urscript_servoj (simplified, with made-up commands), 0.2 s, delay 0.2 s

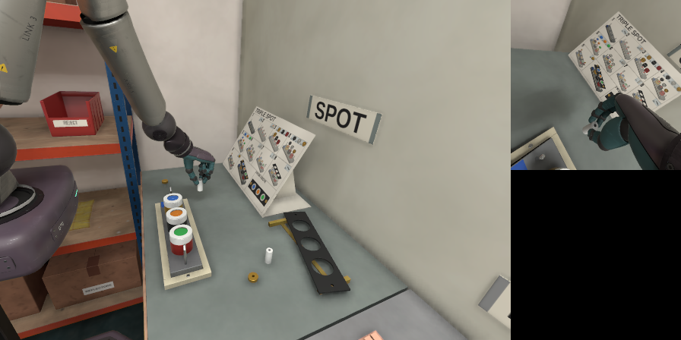R joints 2 31 29 128 28 -18 -39, 451 192 108, 5 2 -100, 89 45 6, 8, tips 15 36 124, 24 59 125, 6 59 125, -10 41 58, -21 40 52. Torso joints 701. Base. Camera 320 -479 472, 40 81 -43, 91 -40 7
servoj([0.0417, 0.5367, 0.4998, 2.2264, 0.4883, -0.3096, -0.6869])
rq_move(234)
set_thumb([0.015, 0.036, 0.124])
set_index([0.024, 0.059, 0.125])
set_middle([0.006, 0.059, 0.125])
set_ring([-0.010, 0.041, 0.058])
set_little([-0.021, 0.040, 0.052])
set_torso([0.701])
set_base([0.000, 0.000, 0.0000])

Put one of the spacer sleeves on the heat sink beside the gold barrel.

servoj([-0.0778, 0.3256, 0.5298, 2.4130, 0.6303, -0.3209, -0.6374])
rq_move(255)
set_thumb([0.016, 0.046, 0.120])
set_index([0.023, 0.053, 0.123])
set_middle([0.006, 0.054, 0.123])
set_ring([-0.010, 0.041, 0.057])
set_base([0.000, 0.000, 0.0001])
